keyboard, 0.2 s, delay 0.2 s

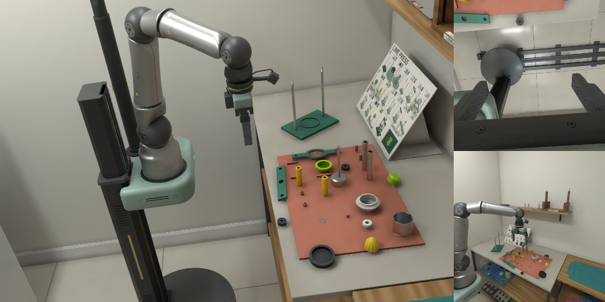R -40 704 1198, 0 100 0, 6 0 -100, 110. Base. Camera 1086, -7 54 84, 99 13 0

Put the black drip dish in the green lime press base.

B 0 -12 0.0
